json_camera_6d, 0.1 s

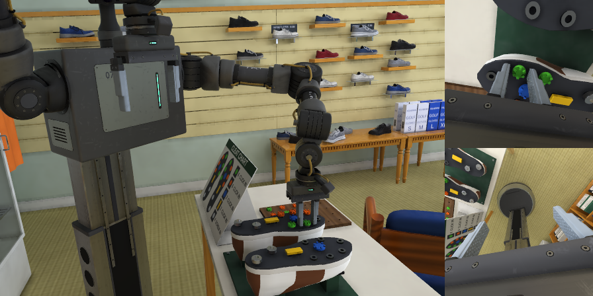R -140 -94 660, 5 96 28, -65 24 -72, 110. L 247 212 984, 5 96 28, -98 10 -16, 31. Base. Camera 1442, -5 -96 -28
{"right": {"position": [-0.140, -0.094, 0.660], "rotation": [0.755, 0.148, -0.639, -0.654, 0.243, -0.717], "gripper": 0.110}, "left": {"position": [0.247, 0.212, 0.984], "rotation": [0.180, 0.264, -0.947, -0.982, 0.099, -0.159], "gripper": 0.031}, "base": [0.000, 0.000, 0.000]}

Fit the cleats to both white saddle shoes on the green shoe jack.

{"right": {"position": [-0.141, -0.095, 0.661], "rotation": [0.755, 0.147, -0.639, -0.654, 0.243, -0.717], "gripper": 0.110}, "left": {"position": [0.247, 0.210, 0.984], "rotation": [0.181, 0.263, -0.948, -0.982, 0.098, -0.160], "gripper": 0.031}, "base": [0.000, 0.000, 0.000]}
